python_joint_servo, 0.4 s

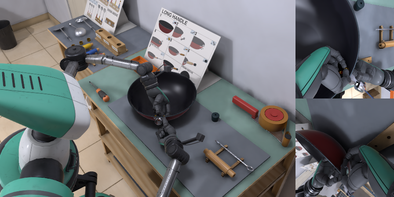R joints 69 14 -61 88 101 -52 112, 486 217 83, -31 91 28, 14 33 -93, 0, tips 20 36 107, 22 54 109, 6 45 63, -10 43 56, -22 42 51. L joints 51 87 -34 118 113 -60 85, 487 220 82, -12 -92 -38, -56 -26 79, 0, tips 20 -36 106, 20 -54 109, 6 -45 62, -10 -43 56, -22 -42 51. Torso joints 109. Base. Camera 424 -585 952, 1 73 -68, 99 -9 -8
right.servo_j([1.196, 0.240, -1.059, 1.537, 1.760, -0.899, 1.954])
right.gripper.move(0.000)
right.move_thumb(0.020, 0.036, 0.107)
right.move_index(0.022, 0.054, 0.109)
right.move_middle(0.006, 0.045, 0.063)
right.move_ring(-0.010, 0.043, 0.056)
right.move_little(-0.022, 0.042, 0.051)
left.servo_j([0.895, 1.518, -0.592, 2.056, 1.977, -1.054, 1.484])
left.gripper.move(0.000)
left.move_thumb(0.020, -0.036, 0.106)
left.move_index(0.020, -0.054, 0.109)
left.move_middle(0.006, -0.045, 0.062)
left.move_ring(-0.010, -0.043, 0.056)
left.move_little(-0.022, -0.042, 0.051)
torso.move(0.109)
base.move(0.000, 0.000, 0.000)

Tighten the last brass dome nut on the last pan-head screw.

right.servo_j([1.198, 0.237, -1.062, 1.538, 1.758, -0.897, 1.956])
right.move_thumb(0.021, 0.046, 0.100)
right.move_index(0.021, 0.044, 0.102)
right.move_ring(-0.011, 0.043, 0.055)
right.move_little(-0.021, 0.042, 0.051)
left.servo_j([0.898, 1.511, -0.591, 2.055, 1.974, -1.059, 1.490])
left.gripper.move(0.003)
left.move_thumb(0.021, -0.032, 0.106)
left.move_index(0.019, -0.058, 0.109)
left.move_middle(0.006, -0.045, 0.063)
left.move_ring(-0.011, -0.043, 0.055)
